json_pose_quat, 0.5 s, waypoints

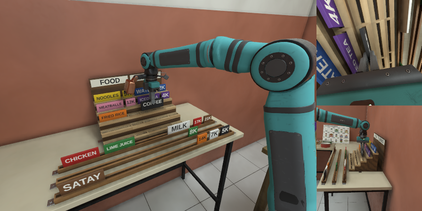R 673 361 135, 0 0 -100, -96 -29 0, 7. Base. Camera -137 458 463, 91 -15 -40, -17 -99 -2
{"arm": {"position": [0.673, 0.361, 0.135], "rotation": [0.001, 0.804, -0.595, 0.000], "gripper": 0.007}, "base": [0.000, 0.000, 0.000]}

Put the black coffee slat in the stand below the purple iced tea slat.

{"arm": {"position": [0.674, 0.362, 0.119], "rotation": [0.000, 0.804, -0.595, 0.000], "gripper": 0.000}}
